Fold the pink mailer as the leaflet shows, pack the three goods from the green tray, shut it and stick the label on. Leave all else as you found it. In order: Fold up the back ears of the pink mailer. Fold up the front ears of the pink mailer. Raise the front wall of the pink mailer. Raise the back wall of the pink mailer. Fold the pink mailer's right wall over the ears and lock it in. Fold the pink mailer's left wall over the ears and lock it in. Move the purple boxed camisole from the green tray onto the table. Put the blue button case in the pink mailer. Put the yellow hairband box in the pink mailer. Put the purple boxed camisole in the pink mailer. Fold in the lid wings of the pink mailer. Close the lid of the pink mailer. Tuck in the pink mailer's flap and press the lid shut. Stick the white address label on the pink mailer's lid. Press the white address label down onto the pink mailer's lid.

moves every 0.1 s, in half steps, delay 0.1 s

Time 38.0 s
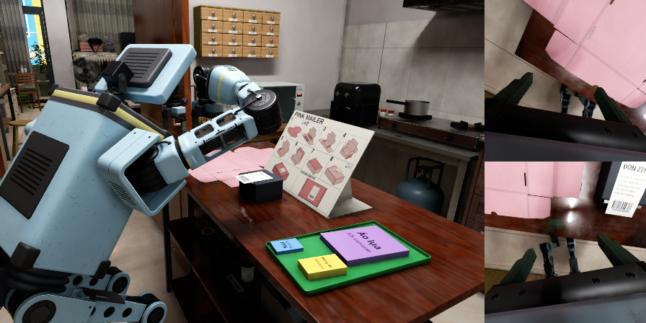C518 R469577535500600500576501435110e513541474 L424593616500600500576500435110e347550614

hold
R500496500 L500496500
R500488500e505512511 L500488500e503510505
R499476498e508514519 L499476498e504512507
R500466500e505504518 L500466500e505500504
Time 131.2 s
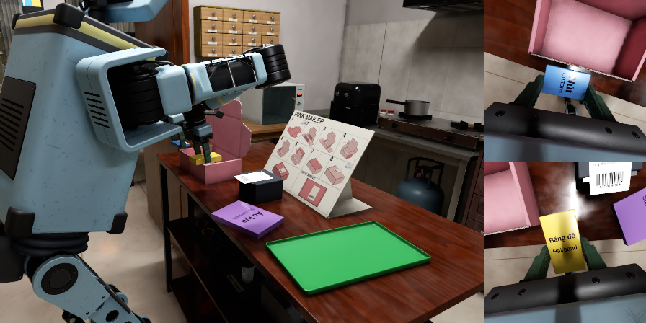C518 R467591521516598513558501419053e515512468 L438592572518598512558500419072e357532591

L583528565500506500500
L577538560
L563558545e558522491
L545576533
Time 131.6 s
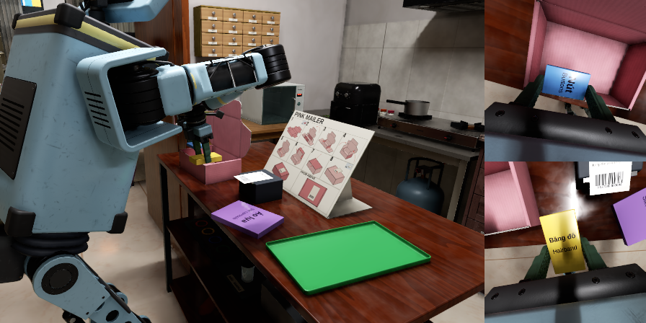C518 R467591521516598513558501419053e515512468 L455599585518598511556499417072e370536589

L527586520
L516586511502502499500
L508572505
L504552502
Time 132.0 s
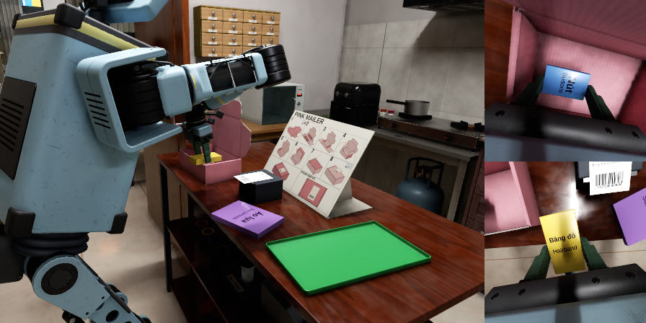C518 R467591521516598513558501419053e515512468 L460616588518598511555500417072e375544587

L500528500
hold
hold
L500500500
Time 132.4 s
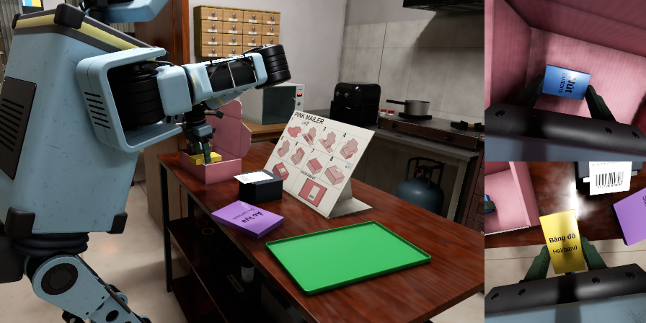C518 R467591521516598513558501419053e515512468 L460622588518598511555500416072e376546586

hold
hold
hold
L502500499
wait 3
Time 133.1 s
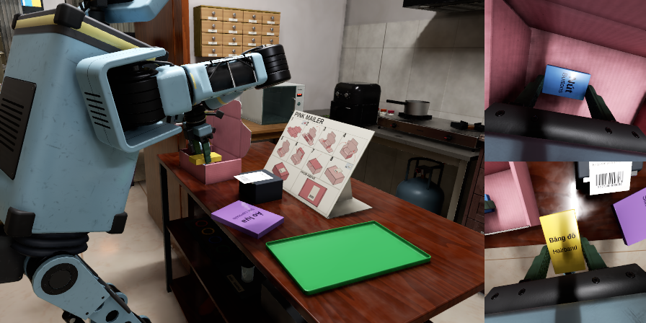C518 R467591521516598513558501419053e515512468 L461622588518598511555500416072e376546586

L500500500500500500514
hold
hold
hold
R503500505 L496478498
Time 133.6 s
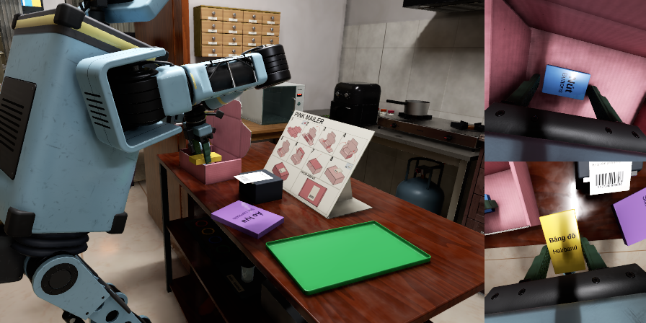C518 R467591521516598513558501419053e515512468 L461622588518598511555500416086e376546586

R508502516500502500500 L488438493e483464511
R510504527500504500500 L483410492e475450516
R511504531500506500500 L477408491e471452514
R508506542 L472424497e467462512
